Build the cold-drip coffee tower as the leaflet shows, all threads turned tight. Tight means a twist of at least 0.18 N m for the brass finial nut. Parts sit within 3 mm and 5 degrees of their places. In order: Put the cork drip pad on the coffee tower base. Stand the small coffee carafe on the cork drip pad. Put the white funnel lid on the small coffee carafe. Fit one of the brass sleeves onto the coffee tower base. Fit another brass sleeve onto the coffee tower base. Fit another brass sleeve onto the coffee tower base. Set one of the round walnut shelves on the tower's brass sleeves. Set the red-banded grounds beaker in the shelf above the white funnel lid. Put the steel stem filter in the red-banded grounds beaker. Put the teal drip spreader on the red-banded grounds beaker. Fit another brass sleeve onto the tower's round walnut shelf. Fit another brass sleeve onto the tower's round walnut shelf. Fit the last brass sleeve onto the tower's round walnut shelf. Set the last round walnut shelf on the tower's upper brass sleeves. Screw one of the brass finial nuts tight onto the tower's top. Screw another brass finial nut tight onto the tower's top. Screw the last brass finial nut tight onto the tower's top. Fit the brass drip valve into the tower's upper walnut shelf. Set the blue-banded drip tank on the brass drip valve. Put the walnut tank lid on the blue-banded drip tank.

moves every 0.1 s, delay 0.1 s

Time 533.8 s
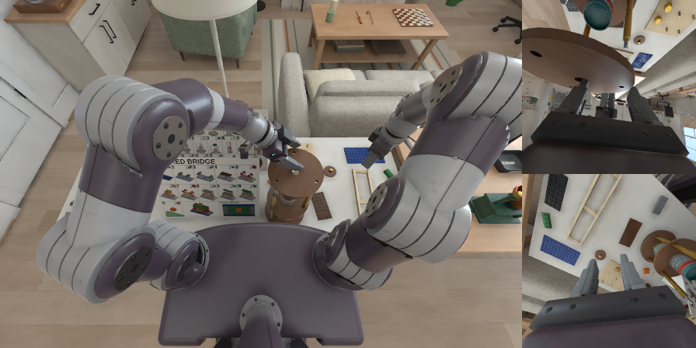C562 R592649340500600500427500432040e568544296 L529633333571571501499500600070e466545287 E500562

L501503499
L500507499
L499506499500499500500
hold
L499499499
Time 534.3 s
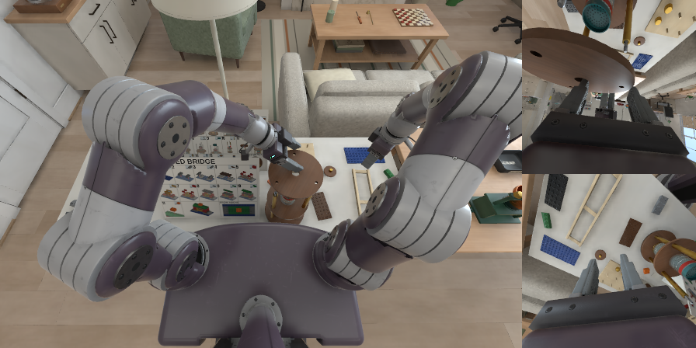C562 R592650340500600500427500432040e568544296 L529635333571571501499500600070e467546287 E500562

hold
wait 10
L498499498
hold
hold
hold
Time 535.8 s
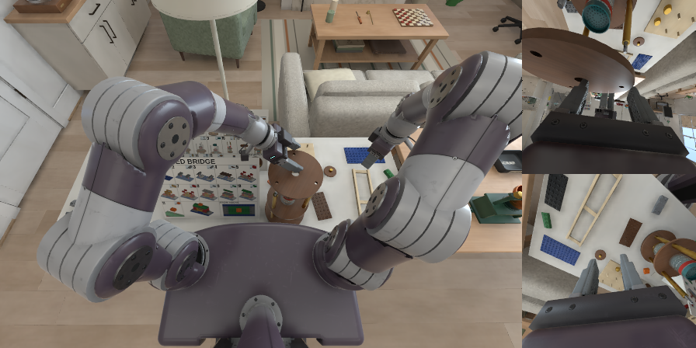C562 R592650340500600500427500432040e568544296 L529635333570571501498500600070e467546287 E500562

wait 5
L500507499
L500516500
L500522500500500499500
L500523499
L500520499
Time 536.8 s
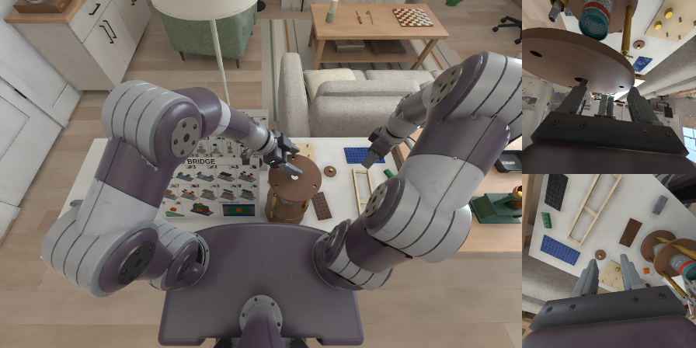C562 R592650340500600500427500432040e568544296 L529643334571571501499500600070e468550290 E500562

L499515499
L498510499
L498506499
L499504499
L499504499
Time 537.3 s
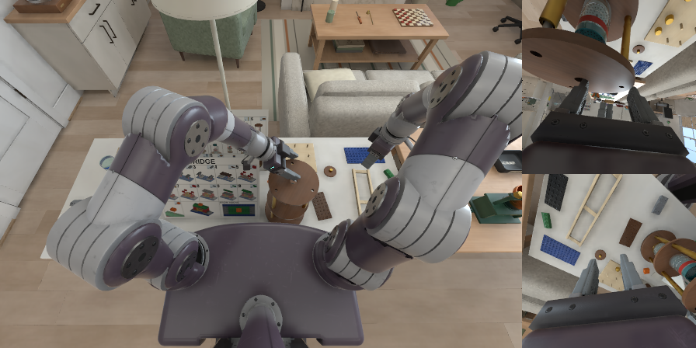C562 R592650340500600500427500432040e568544296 L530650334571571501499500600070e470555294 E500562

L499504498
L499503498
L499502499
L499500499
hold
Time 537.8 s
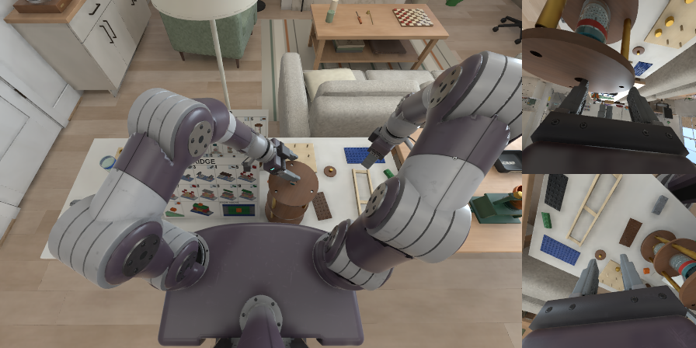C562 R592650340500600500427500432040e568544296 L530652334571571501499500600070e470556295 E500562

hold
L499503498
L499507498
L499509499
L499508499
L499505499
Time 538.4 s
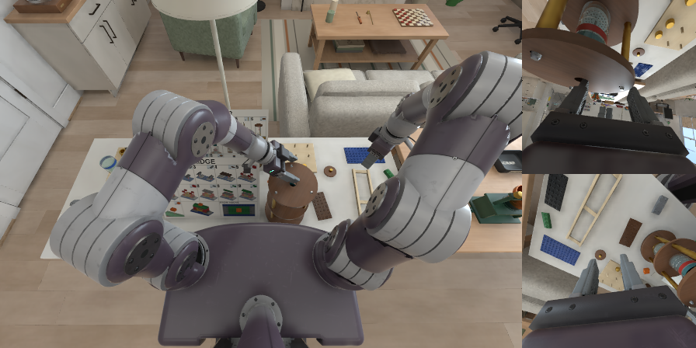C562 R592650340500600500427500432040e568544296 L530655334571571501499500600070e471558296 E500562

hold
hold
R492508505500498500500 L499500499500500500510
R484519511500495500500
R477528517500493500500
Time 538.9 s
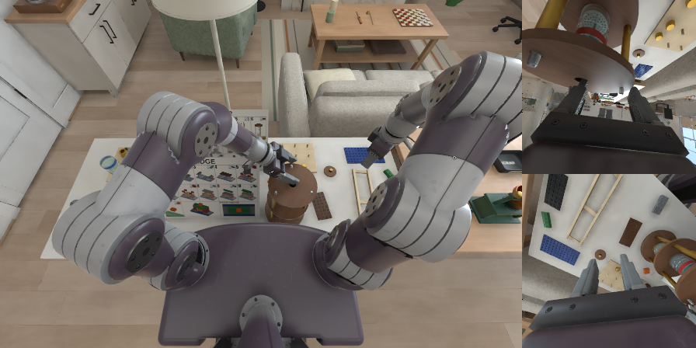C562 R590652342500600499428500430040e567546300 L530656334571570501499500600080e471559297 E500562

R472533520501491500500 L499497499
R470535521501491500500 L497490499
R470535521501491500500 L493481499
R471535521501490500500 L482475499
R470536522501490500500 L471473500500501501500
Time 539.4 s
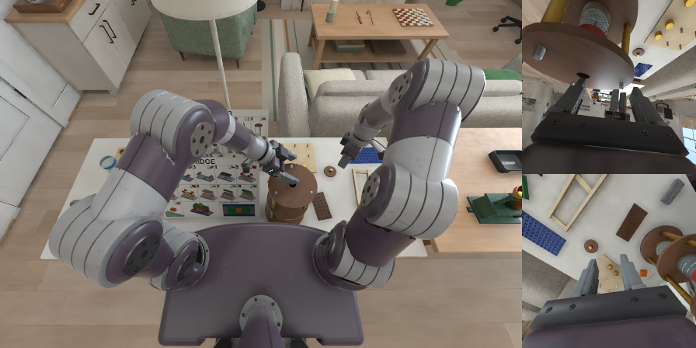C562 R576670352500600499440500420040e563559315 L528651334571570501498500600080e468554293 E500562

R470536522501491500500 L466481501500506504500
R470536522501491500500 L465491503500511508500
R471536522501490501500 L465499505501515511500
R471536522501490501500 L465502506501516512500
R471536522501491500500 L465503506502516512500
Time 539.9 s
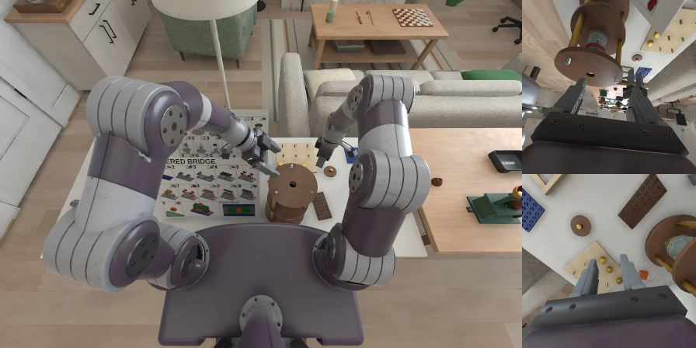C562 R562688363501600499454499411040e557573326 L512645335563577493512499599080e463549293 E500562

R471536522501491500500 L464503506503516512500
R471535522501491501500 L463503507504516512500
R472534522502491501500 L464503507504516512500
R476530518502492500500 L464503507505516512500
R481523514501494500500 L464503508506516511500
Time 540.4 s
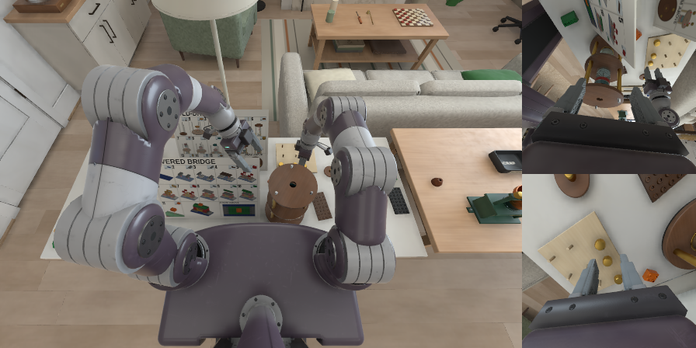C562 R547708375500600499470499405040e547594335 L493646339542589482540500592080e460549298 E500562

R489512508 L463503508507516511500
R497503502501499501500 L464502509507516511500
R500499500 L464502509508516510500
L464502509508516510500
L464502510509515510500
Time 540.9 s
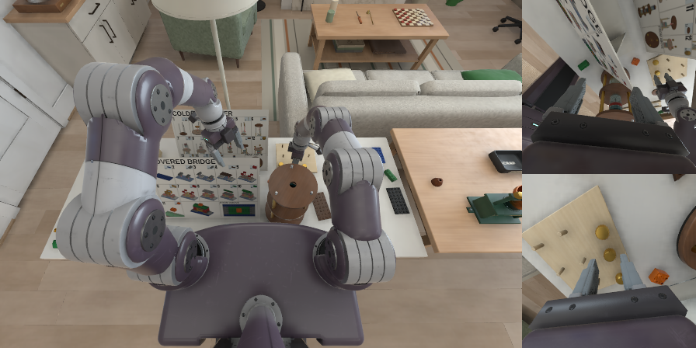C562 R542714379500600500475500403040e544602336 L472648344517597486567499574080e457548298 E500562

L464502511510515509500
L467501510509515508500
L471501509508514507500
L482501505506508504500
L493500501503503502500
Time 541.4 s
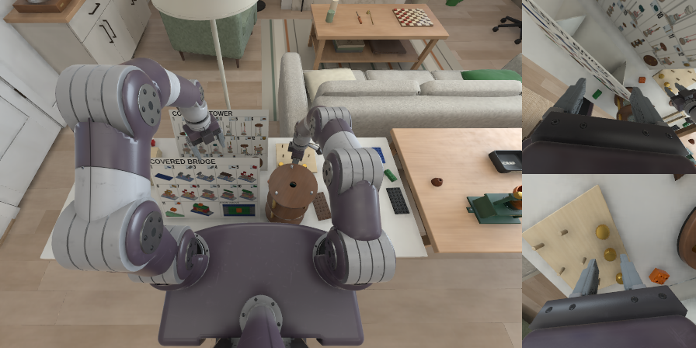C562 R542714379500600500475500403040e544602336 L456649349502600497583500556080e454548296 E500562

hold
hold
hold
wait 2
L501499499
hold
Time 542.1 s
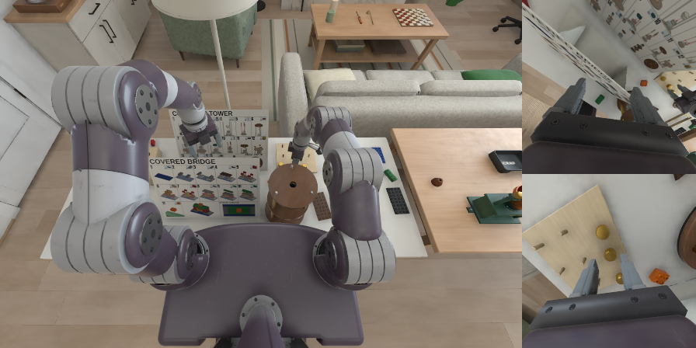C562 R542714379500600500475500403040e544602336 L454649349500600500584500554080e454547296 E500562

hold
hold
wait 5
R500508498
R501518496
R501522496
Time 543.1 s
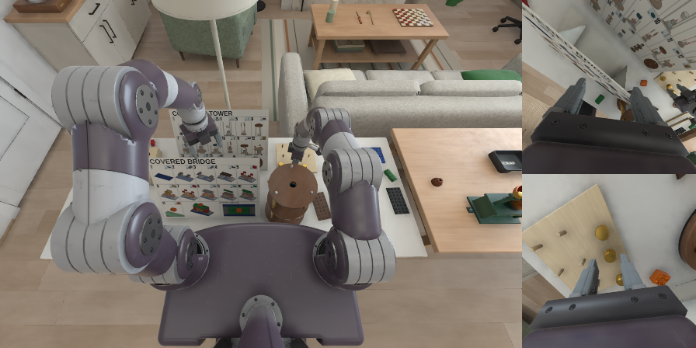C562 R542717379500600500475500403040e544603336 L454649350500600500584500554080e454547296 E500562

R501520498
R500512499
hold
hold
hold
R500499499500499499478
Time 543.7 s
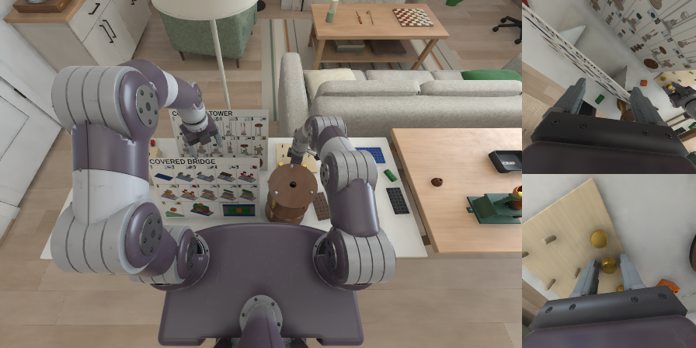C562 R542724378500600500475500403040e544611337 L454649349500600500584500554080e454547296 E500562

hold
R500499499501500500500
hold
hold
R500499499500500500492
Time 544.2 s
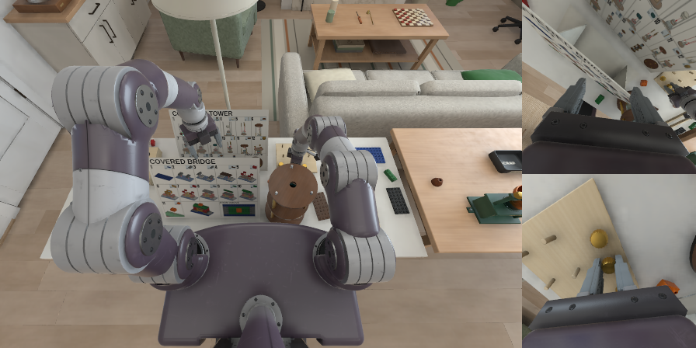C562 R542724378500600500476501403025e544611337 L454649349500600500584500554080e454547296 E500562

R500497499
R500486500
R500474499500499500500
R499467496499494500500
R498466493499488500500
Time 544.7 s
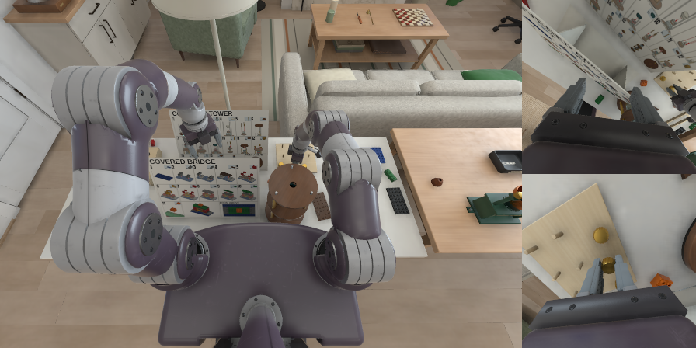C562 R542715378500600501479501402024e544602336 L454649349500600500584500554080e454547296 E500562

R497468491500484500500
R496470490500482500500
R496471490499481500500
R496471490499481500500
R497471490499482500500
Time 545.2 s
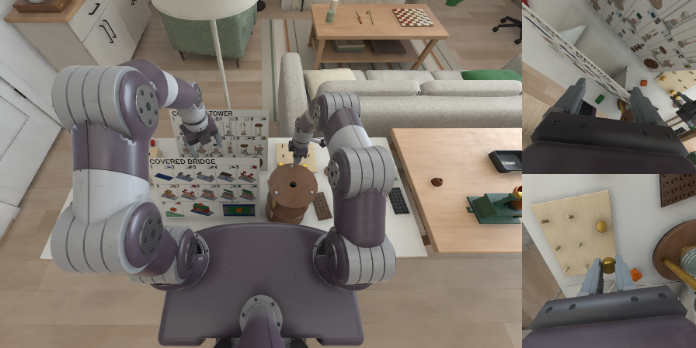C562 R540701374500600501508501400024e543588333 L454649349500600500584500554080e454547296 E500562

R497471490499482500500
R496471489499481500500
R496471489500481500500
R496472488500481500500
R495473488499481500500
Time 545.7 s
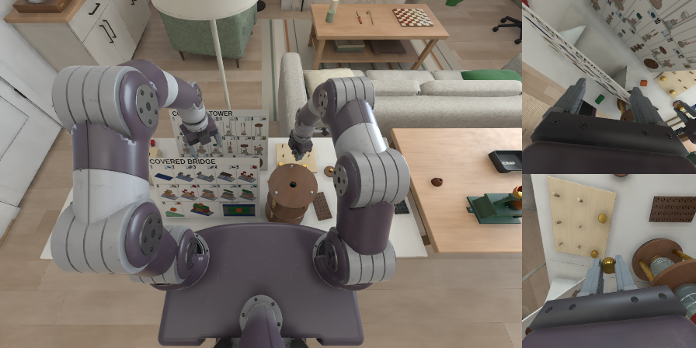C562 R539685368500600501541501409024e542574327 L454649350500600500584500554080e454547296 E500562

R495473487499482500500
R495473486500482500500
R495473485500481500500
R495474485499481500500
R494475484499482500500
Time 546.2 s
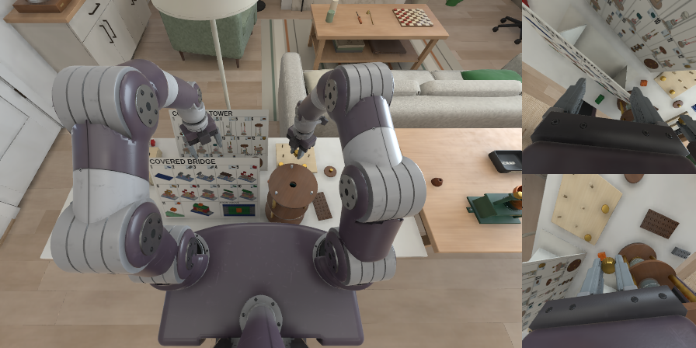C562 R536670361501600501572500431024e541559317 L454649350500600500584500554080e454547296 E500562

R494475483500482500500
R494476483500482500500
R494477482499482500500
R493477481499481500500
R493477480499481500500
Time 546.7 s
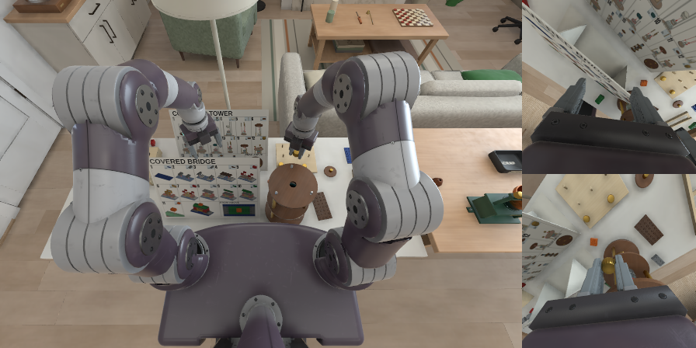C562 R533659352501600501590500456024e540551308 L454649350500600500584500554080e454548296 E500562

R493478480499482501500
R493478480500482501500
R493477481500481500500
R493479482499482500500
R494488485499487500500
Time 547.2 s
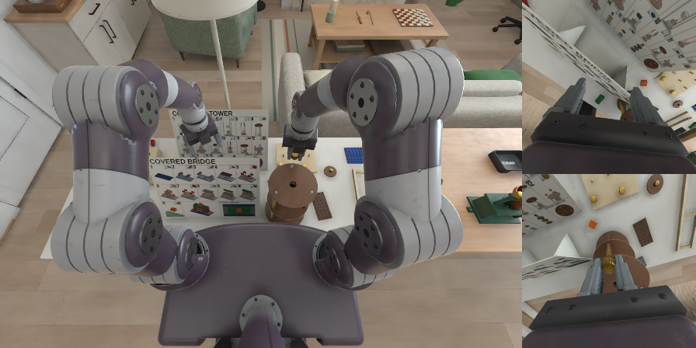C562 R529647342500600501600500490024e540542295 L454649350500600500584500554080e454548296 E500562

R496496489500493500500
R498500494
hold
hold
R500499499500500500500
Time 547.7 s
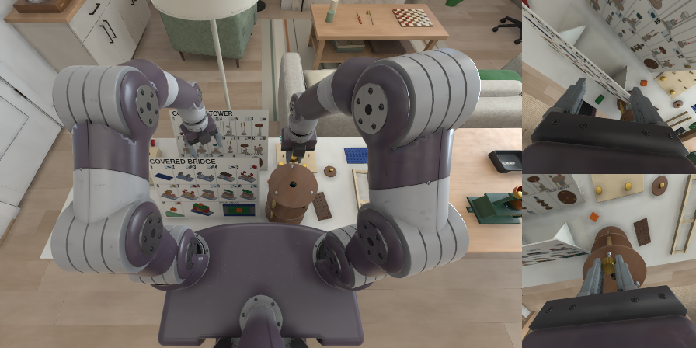C562 R527645339500600500600500500024e540540291 L454649350500600500584500554080e454548296 E500562

hold
hold
hold
hold
hold
hold
R501499499
hold
R501499499
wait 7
R500510498
R500519497501499500500
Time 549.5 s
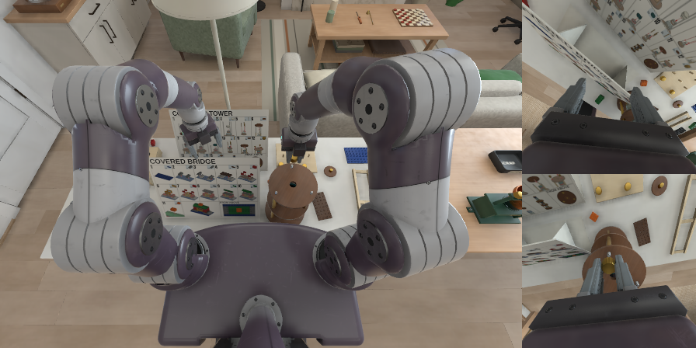C562 R528645339500600500600500500024e540540291 L454649350500600500584500554080e454548296 E500562

R500518497
R500513498
R501509498
R501508498
hold
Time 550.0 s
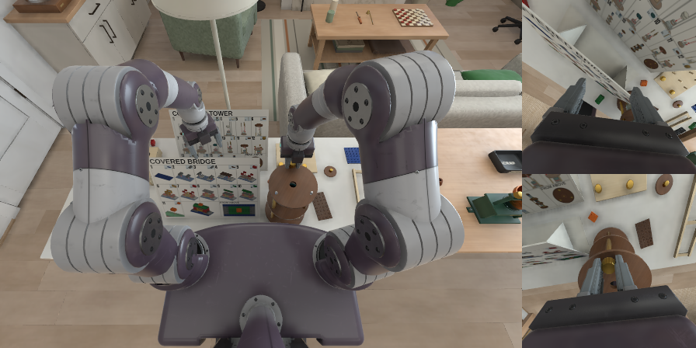C562 R528654338501600501600499501024e539543295 L454649350500600500584500554080e454548296 E500562

R500501498
hold
hold
R500501498500523501505
R500501498500546501500
R500501498500555501500
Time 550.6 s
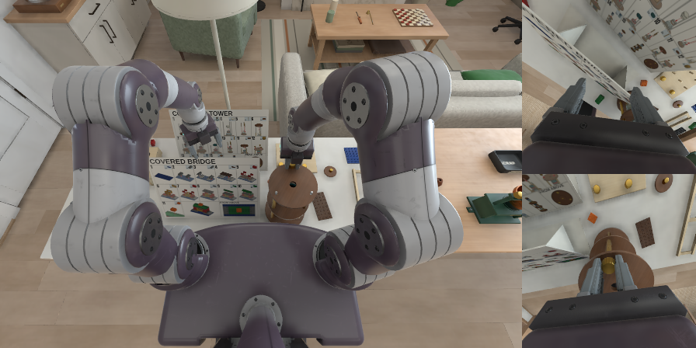C562 R527655338500600502598500478025e539543296 L454649350500600500584500554080e454548296 E500562

R501501498499556500500
R501501498499556500500
R501501498500557501500
R501501498500556501500
R501501498500556500500
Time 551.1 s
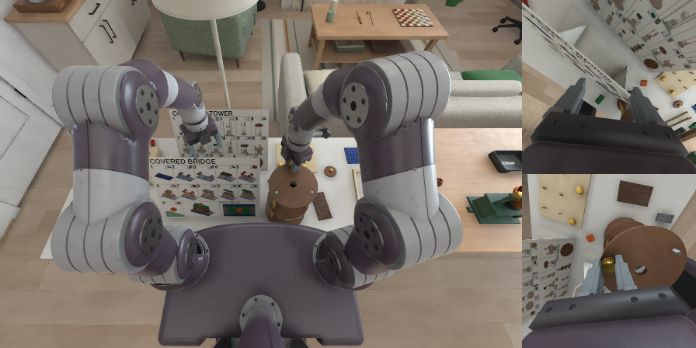C562 R528655338500600501542501409025e539543296 L454649350500600500584500554080e454548296 E500562

R501501498500556500500
R501501498500557501500
R501501498500556501500
R501501498500557500500
R501501498499557500500
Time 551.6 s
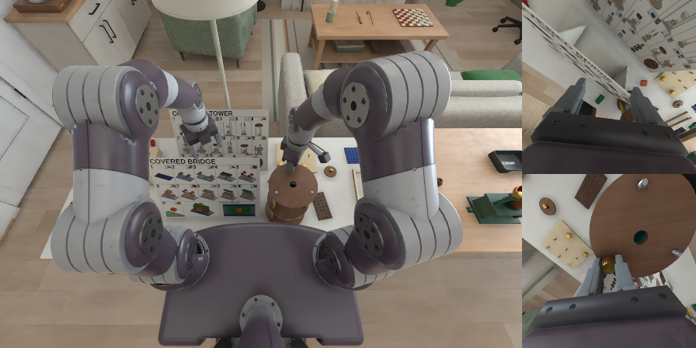C562 R527655338500600501444501417025e539543296 L454649350500600500584500554080e454548296 E500562

R501501498500556501500
R501501498500556501500
R501501497500556501500
R501501497500556500500
R501501497499556500500
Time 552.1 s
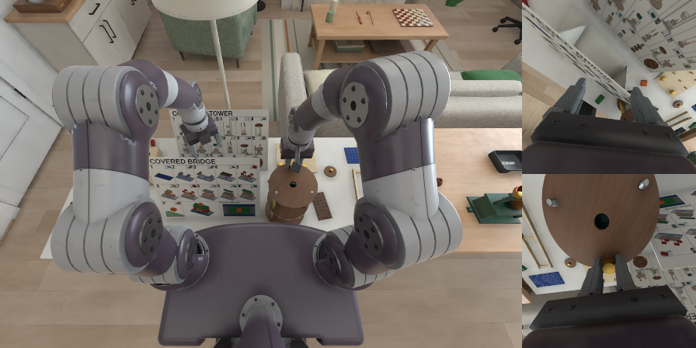C562 R528655339500600502400500506025e539543296 L454649350500600500584500554080e454548296 E500562

R501501497499555501500
R501501497500556501500
R501501497500556500500
R501501497500557500500
R501501497500556501500
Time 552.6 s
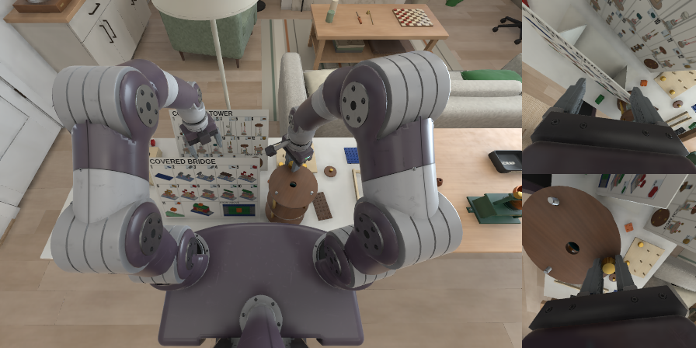C562 R528655338500600501454499589025e539543296 L454649350500600500584500554080e454548296 E500562

R501501497500556501500
R501501497500556500500
R501501497500557500500
R500501497500556500500
R500501497500552500500
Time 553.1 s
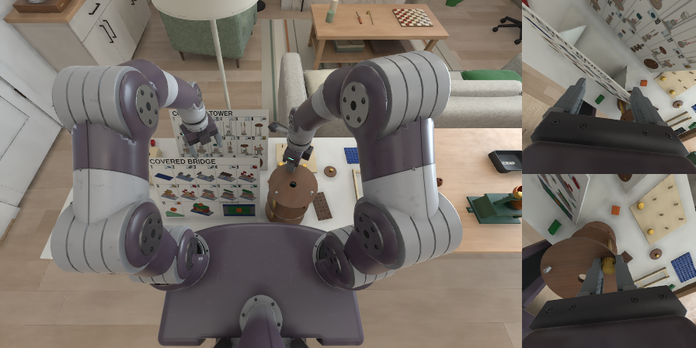C562 R528655338500600501553499585025e539543296 L454649350500600500584500554080e454548296 E500562

R501501497500533500500
hold
hold
hold
R501501498500478500510
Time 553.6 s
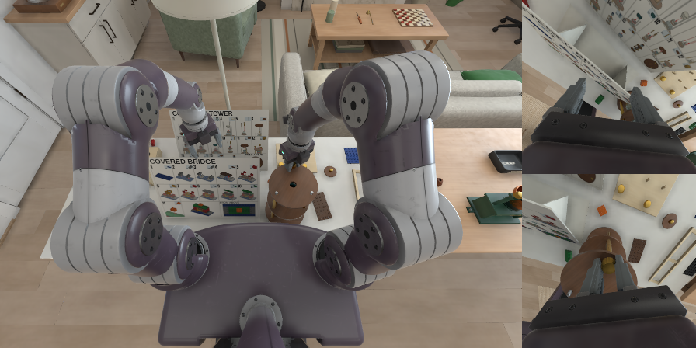C562 R528655338500600501587499550025e539543296 L454649350500600500584500554080e454548296 E500562

R501501498499455500508
R501500498500445500500
R500499499500444500500
R500499499500445499500
R500499499500444500500
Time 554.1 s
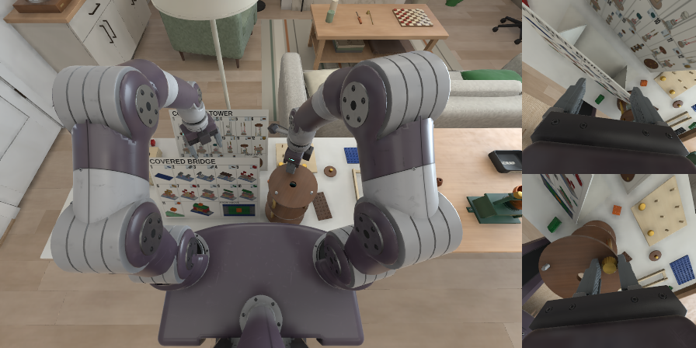C562 R528656338500600501530499595033e539544296 L454649350500600500584500554080e454548296 E500562

R500499499500444500500
R500500499500444500500
R500500499500445500500
R500499499500444500500
R500499499500444499500
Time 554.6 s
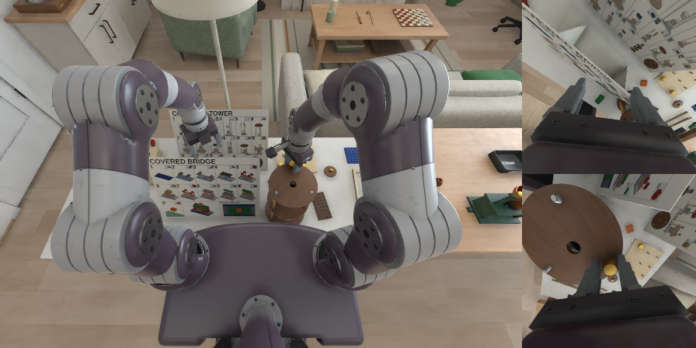C562 R528656338500600501434499575033e539544296 L454649350500600500584500554080e454548296 E500562

R500499499500444499500
R500499499500445500500
R501500499500444500500
R501500499500444500500
R500499499500445499500
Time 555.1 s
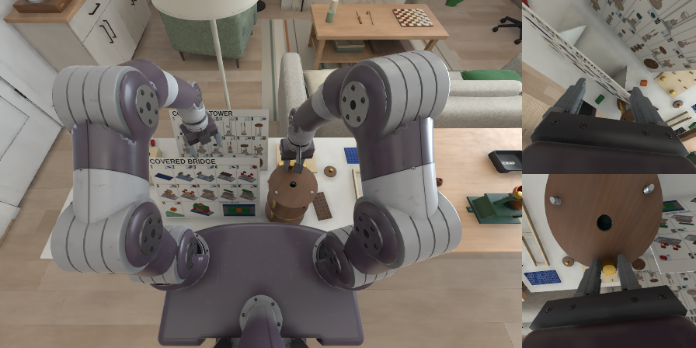C562 R528656338500600501402500480033e539543296 L454649350500600500584500554080e454548296 E500562

R500499499500444499500
R500499499500445500500
R500499499500445500500
R500499499500444499500
R500500499500444499500
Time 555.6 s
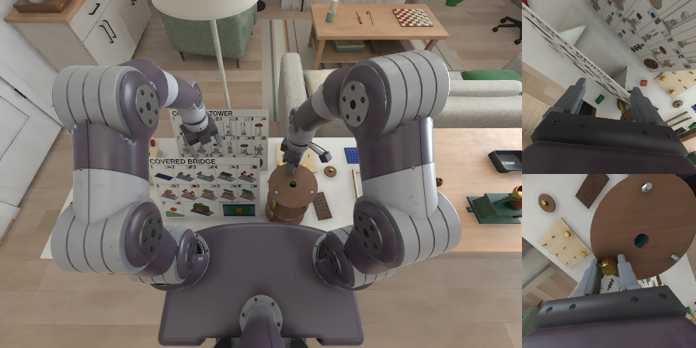C562 R528656338500600501467501406033e539543296 L454649350500600500584500554080e454548296 E500562

R500500499500444500500
R501499499500444500500
R501499499500444500500
R500499499500444500500
R500499499500444500500
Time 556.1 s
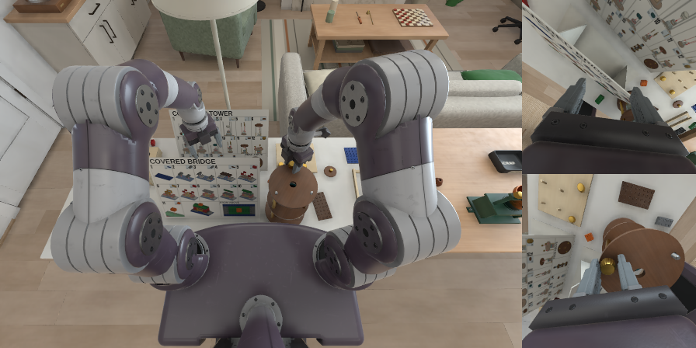C562 R528656338500600501572500431033e539543297 L454649350500600500584500554080e454548296 E500562

R500499499500444500500
R500499499500449500500
R500499499501467500500
R500500499501487500500
R500500499500498500500
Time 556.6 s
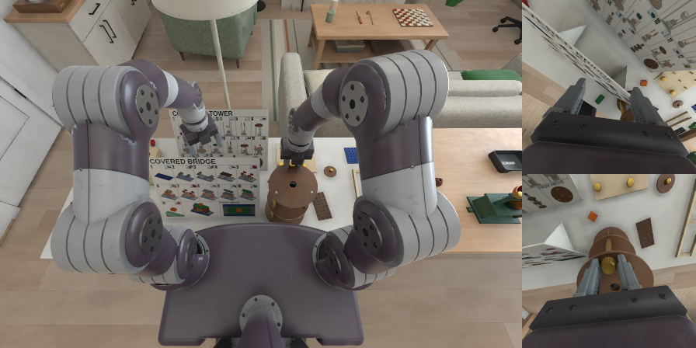C562 R527656338500600501600500503033e539543296 L454649350500600500584500554080e454548296 E500562

hold
hold
R501499499500523500488
R501499499500546500500
R500499499500555500500
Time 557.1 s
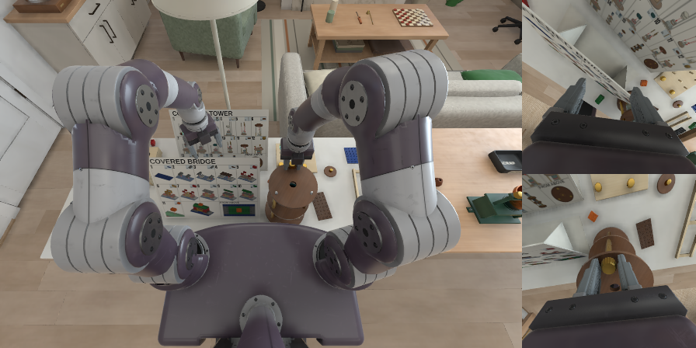C562 R528656338500600501600500492033e539543297 L454649350500600500584500554080e454548296 E500562

R501499499500557500500
R501499499501556500500
R501499499501556500495
R501499498500556501500
R501499498500556501500
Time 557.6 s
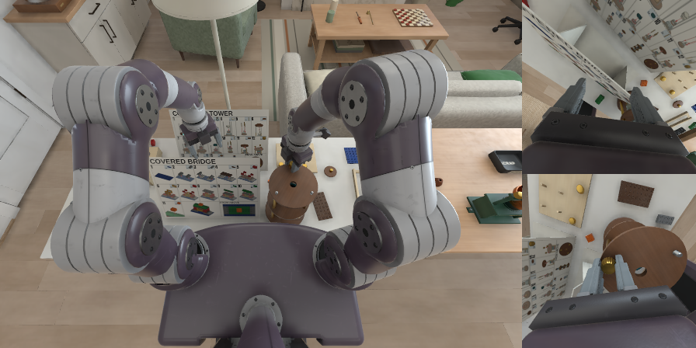C562 R528656338500600501544501410025e539543297 L454649350500600500584500554080e455547296 E500562

R502499498500556500500 L501499499
R502499497500556500500
R502499497500556500500
R501499497500556500500
R501499497500556500500
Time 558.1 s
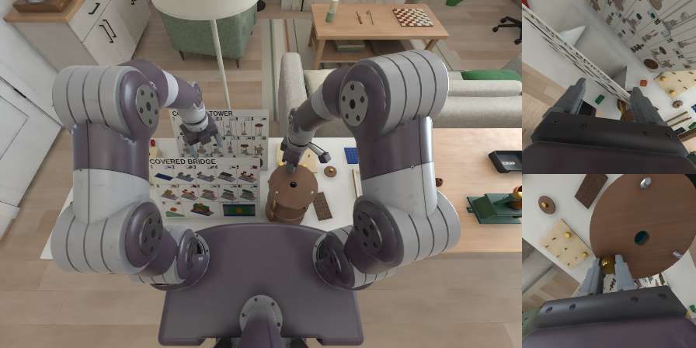C562 R528656338500600501445501417025e539543296 L454649350500600500584500554080e455547296 E500562

R501499496500556500500
R501499496500556500500
R501500496500556501500
R500500496499556501500
R500499496499555501500
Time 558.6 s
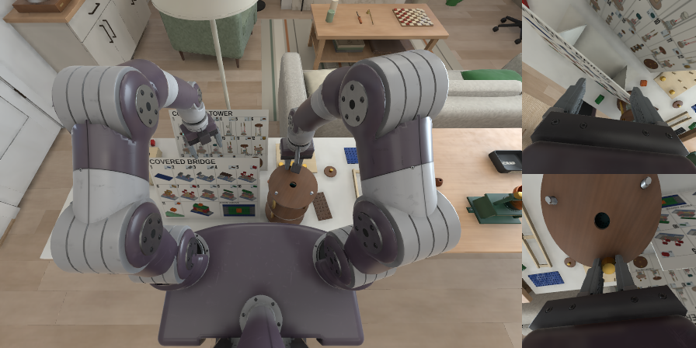C562 R528656338500600502401500516025e539543296 L454649349500600500584500554080e454547296 E500562

R500500496500556501500
R500499496500556500500
R499499496500555500500
R499500497500555501500
R499500497500556501500
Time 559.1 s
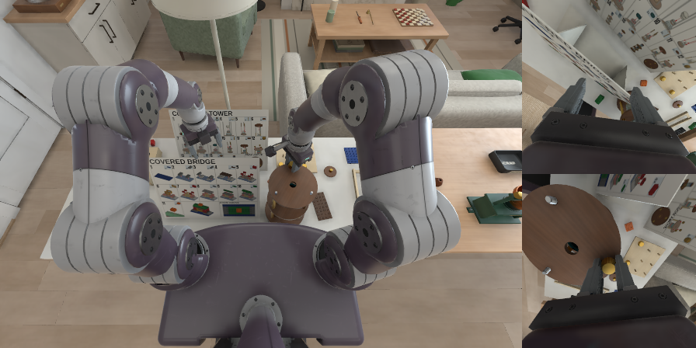C562 R528656338501600501454499589025e538543296 L454649350500600500584500554080e454547296 E500562

R499499497500557501500
R499499497500555500500
R499499497500555500500
R499499498500556501500
R499499498500553501500
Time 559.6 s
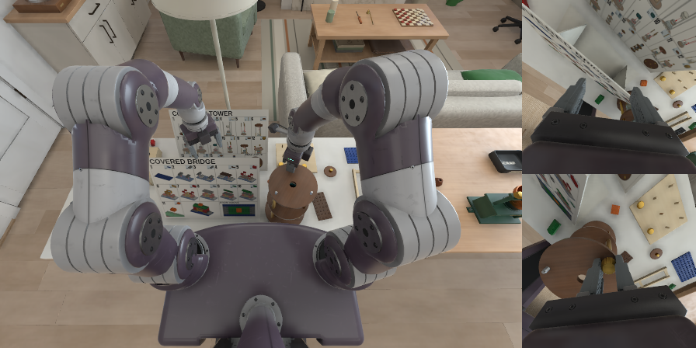C562 R528656338500600501553499585025e538543296 L454649350500600500584500554080e454548296 E500562

R499499498500533500500
hold
hold
hold
R500499498500477500510
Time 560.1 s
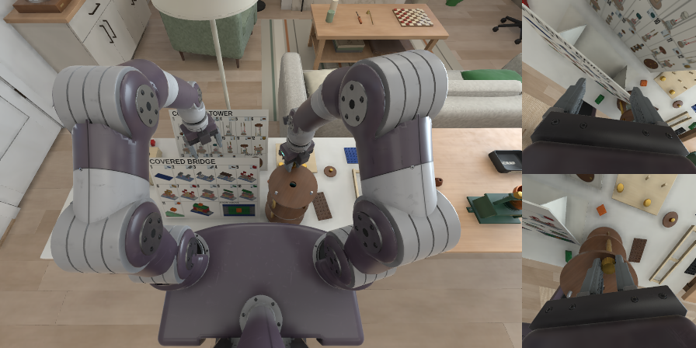C562 R528656338500600501588499548025e538544297 L454649350500600500584500554080e454548296 E500562

R500499498500454500508
R500499499500444500500
R500500500500444500500
R500500500500444500500
R500499499500444500500
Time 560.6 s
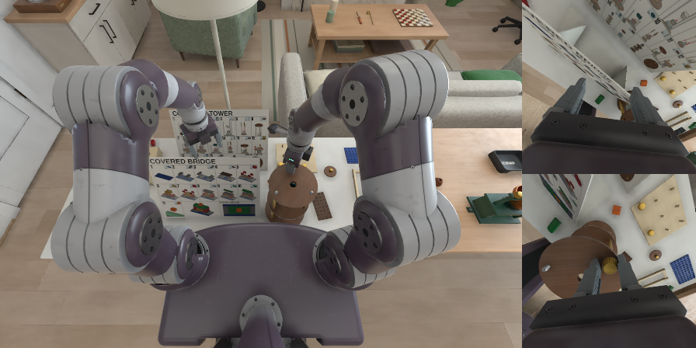C562 R528656338500600501531499595033e539544297 L454649350500600500584500554080e454548296 E500562

R500499499500444500500
R500499499500444499500
R501499499500444499500
R501499499500444500500
R500499499500445500500
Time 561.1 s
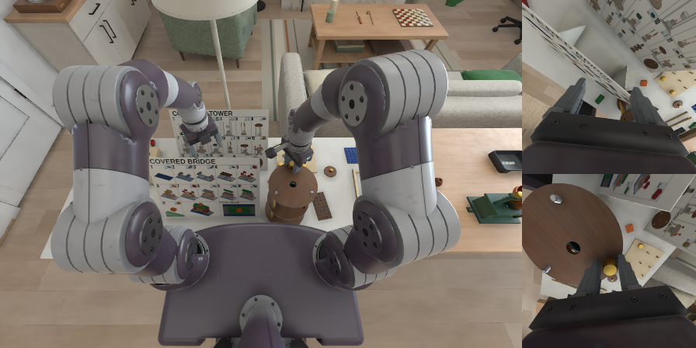C562 R528656338500600501433499574033e539543297 L454649350500600500584500554080e454548296 E500562

R500499499500445500500
R500500499500444499500
R500500499500444499500
R500499499500444500500
R500499499500443500500
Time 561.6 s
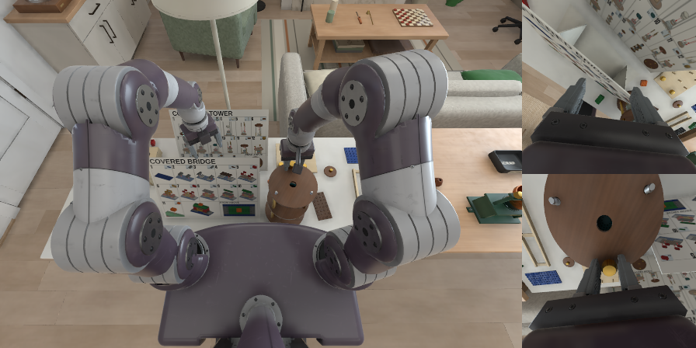C562 R528656338500600501402500481033e539543297 L454649350500600500584500554080e454548296 E500562

R501499499500444499500
R501499499500445499500
R500499500500444500500
R500500499500444500500
R500499499500444499500
